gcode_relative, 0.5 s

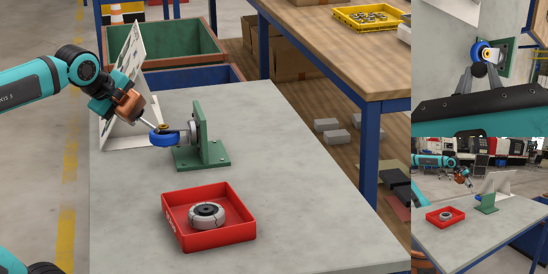R 340 140 158, 59 32 -74, 71 24 66, 31. Camera 102 -1444 763, 23 89 -39, 96 -28 -6

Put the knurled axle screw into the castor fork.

G91 G1 X44.7 Y23.9 Z21.9 A26.1 B27.3 C-26.7 S20.9
